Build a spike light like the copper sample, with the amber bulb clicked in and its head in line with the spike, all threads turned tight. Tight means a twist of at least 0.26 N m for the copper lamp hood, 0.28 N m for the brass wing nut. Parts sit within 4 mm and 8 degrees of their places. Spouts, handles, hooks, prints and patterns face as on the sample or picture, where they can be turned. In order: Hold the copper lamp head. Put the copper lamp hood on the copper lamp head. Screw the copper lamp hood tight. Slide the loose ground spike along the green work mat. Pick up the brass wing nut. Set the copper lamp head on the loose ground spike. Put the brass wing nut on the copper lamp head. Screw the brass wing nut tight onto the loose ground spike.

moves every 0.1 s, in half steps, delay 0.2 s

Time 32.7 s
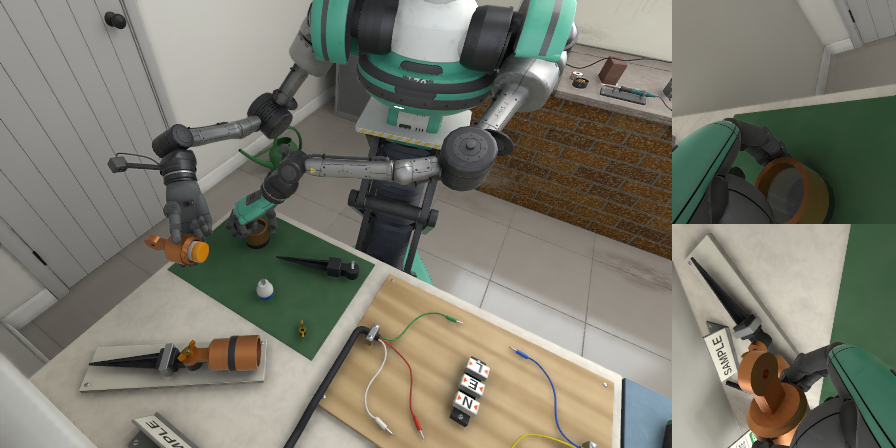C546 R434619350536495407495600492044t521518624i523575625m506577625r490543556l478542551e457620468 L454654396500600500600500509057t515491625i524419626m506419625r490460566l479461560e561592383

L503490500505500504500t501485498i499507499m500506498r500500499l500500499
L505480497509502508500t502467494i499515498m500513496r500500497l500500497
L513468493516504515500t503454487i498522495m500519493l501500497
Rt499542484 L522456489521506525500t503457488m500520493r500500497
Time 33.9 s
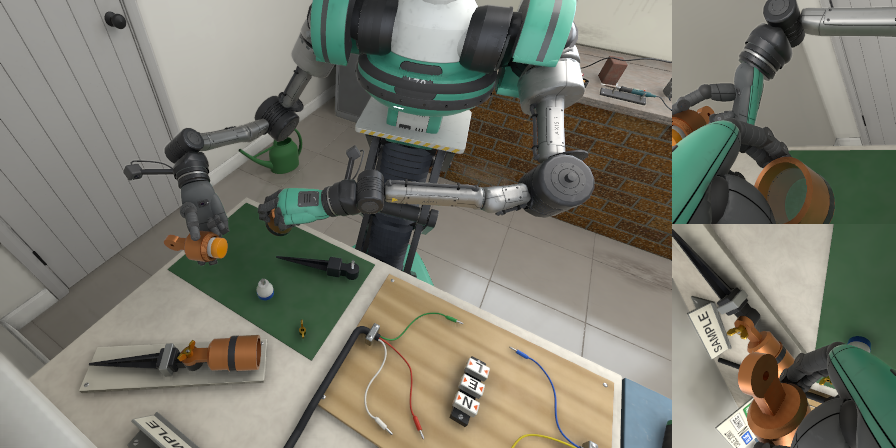C546 R445620352540484410507599485044t519518624i523575625m506578625r490543556l478542551e462623470 L475632385456585528590542511051t515488625i525422625m506422625r490460559l479460553e599597371

R604532518481486472500 L591466458502484535500r499499498l500499499
R604532518481486472500 L590470459499480533500
R605532516480486474500e560512528 L581476463494478529500
R603530516482488475500e533504532 L572480468491476526500r500498499
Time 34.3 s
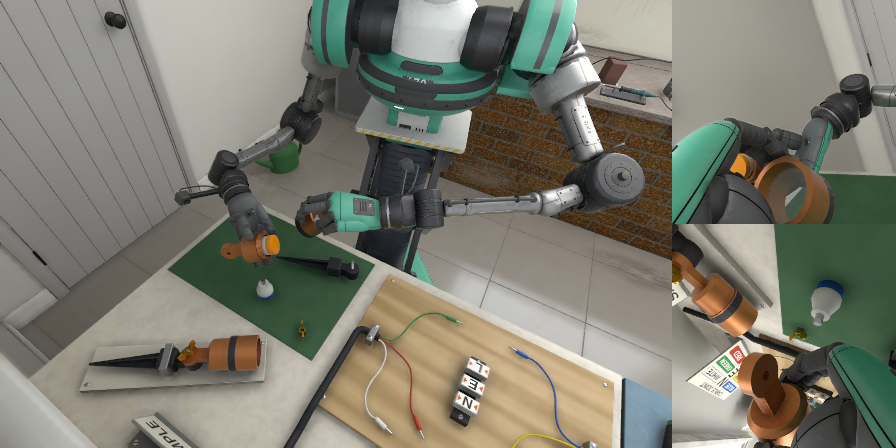C546 R468625356543463418529592474044t519518624i523575625m506578625r490543556l478542551e477630477 L494623376433570525574564522051t515488625i525422625m506422625r490459557l478459551e625599375

R580526513485490477500e513500526 L557484471488472524500
R551518510488492483500e501498514 L544492474486472520500
R525508505493494492500 L521500481487476516500
L502506488490482510500
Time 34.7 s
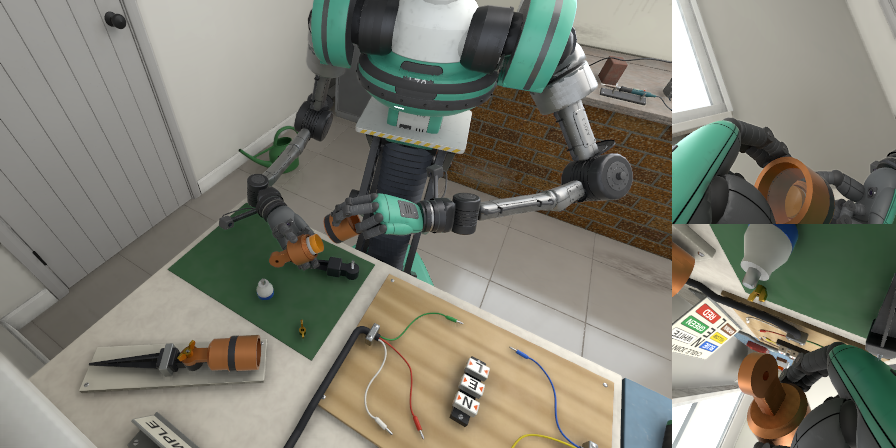C546 R487630359541445427547581466044t519518624i523575625m506578625r490543556l478542551e486631483 L508618368418557505555578529051t515488625i525422625m506422625r490457556l478458551e639611395

L495506493495490503500
L497502497499496502500
hold
hold
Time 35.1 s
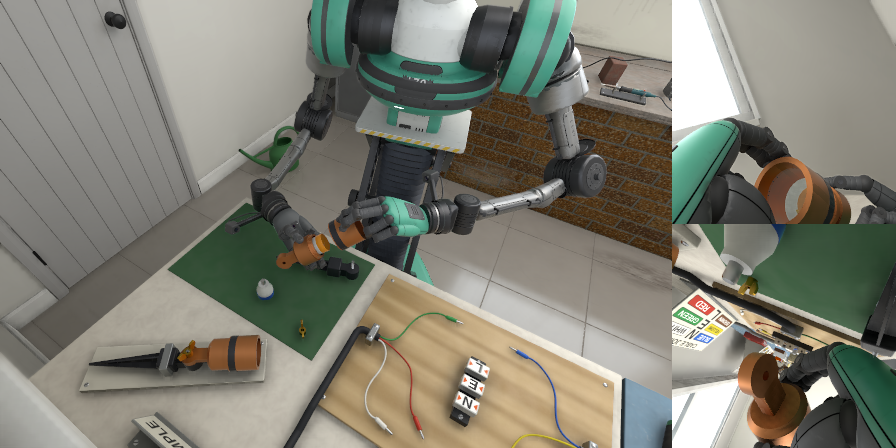C546 R489631360541443429549580465044t519518624i523575625m506578625r490543556l478542551e486631483 L509619365415552493548583530051t515488625i525422625m506422625r490457556l478458551e638619407

L494502498
L484506495502502501500
L474510491503504500500
L469512490503504500500
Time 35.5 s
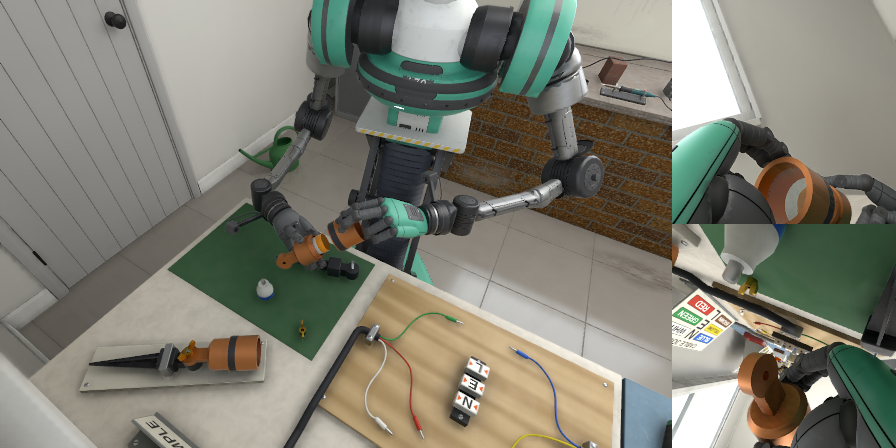C546 R489631360541443429549580465044t519518624i523575625m506578625r490543556l478542551e486631483 L508619364415551493547583530051t515488625i525422625m506422625r490457556l478458551e637619407

L474512491
L480510496502502501500
L486508499500502500500
L488508498
